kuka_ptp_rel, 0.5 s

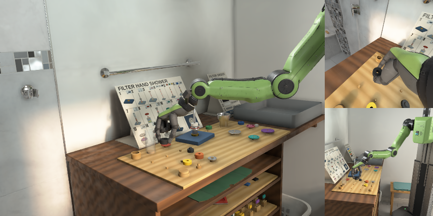R joints 32 3 64 -53 38, 693 -177 97, 19 32 -93, 86 -52 0, 15, tips 15 26 124, 15 67 125, 7 45 63, -10 43 56. Torso joints 804. Base. Camera 646 826 427, 5 -98 -21, -100 -4 -6

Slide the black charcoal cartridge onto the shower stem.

PTP_REL {A1 -8.61, A2 9.87, A3 23.52, A4 -16.64, A5 14.31}
GRIP(0.4)
